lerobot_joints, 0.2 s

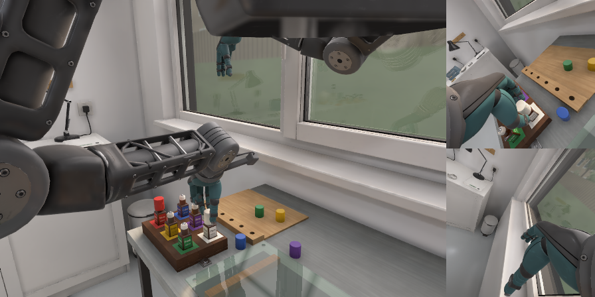R joints 58 8 -43 79 20 -90 39, 672 -45 420, 0 0 -100, 100 1 0, 96, tips 15 -12 123, 21 106 124, 4 106 125, -13 107 122. L joints -15 31 -48 120 -25 -70 67, 296 111 95, 0 0 -100, -100 -9 0, 33, tips 15 -23 124, 24 -70 125, 6 -70 125, -10 -40 66. Torso joints 492. Camera -325 234 432, 93 -25 -27, -26 -96 -3
{"right_j1.pos": 58.0, "right_j2.pos": 8.3, "right_j3.pos": -42.7, "right_j4.pos": 79.1, "right_j5.pos": 20.3, "right_j6.pos": -89.6, "right_j7.pos": 38.8, "right_grip.pos": 100, "right_thumb_x.pos": 15.0, "right_thumb_y.pos": -12.0, "right_thumb_z.pos": 123.1, "right_index_x.pos": 21.1, "right_index_y.pos": 105.7, "right_index_z.pos": 124.2, "right_middle_x.pos": 4.0, "right_middle_y.pos": 106.3, "right_middle_z.pos": 125.3, "right_ring_x.pos": -12.5, "right_ring_y.pos": 106.7, "right_ring_z.pos": 121.6, "left_j1.pos": -14.9, "left_j2.pos": 31.2, "left_j3.pos": -48.3, "left_j4.pos": 120.2, "left_j5.pos": -25.5, "left_j6.pos": -70.1, "left_j7.pos": 66.8, "left_grip.pos": 34, "left_thumb_x.pos": 15.1, "left_thumb_y.pos": -22.7, "left_thumb_z.pos": 123.9, "left_index_x.pos": 23.7, "left_index_y.pos": -70.1, "left_index_z.pos": 125.1, "left_middle_x.pos": 6.3, "left_middle_y.pos": -70.4, "left_middle_z.pos": 125.2, "left_ring_x.pos": -10.3, "left_ring_y.pos": -40.1, "left_ring_z.pos": 65.8, "t1.pos": 492.2}

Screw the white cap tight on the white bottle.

{"right_j1.pos": 58.0, "right_j2.pos": 8.3, "right_j3.pos": -42.7, "right_j4.pos": 79.1, "right_j5.pos": 20.3, "right_j6.pos": -89.6, "right_j7.pos": 38.8, "right_grip.pos": 100, "right_thumb_x.pos": 14.9, "right_thumb_y.pos": -12.0, "right_thumb_z.pos": 123.1, "right_index_x.pos": 21.1, "right_index_y.pos": 105.6, "right_index_z.pos": 124.3, "right_middle_x.pos": 3.9, "right_middle_y.pos": 106.3, "right_middle_z.pos": 125.3, "right_ring_x.pos": -12.6, "right_ring_y.pos": 106.7, "right_ring_z.pos": 121.6, "left_j1.pos": -14.7, "left_j2.pos": 30.9, "left_j3.pos": -48.4, "left_j4.pos": 120.2, "left_j5.pos": -25.4, "left_j6.pos": -70.3, "left_j7.pos": 66.6, "left_grip.pos": 26, "left_thumb_x.pos": 15.1, "left_thumb_y.pos": -26.6, "left_thumb_z.pos": 123.9, "left_index_x.pos": 23.7, "left_index_y.pos": -66.3, "left_index_z.pos": 125.1, "left_middle_x.pos": 6.3, "left_middle_y.pos": -65.7, "left_middle_z.pos": 125.1, "left_ring_x.pos": -10.3, "left_ring_y.pos": -40.8, "left_ring_z.pos": 65.2, "t1.pos": 492.2}
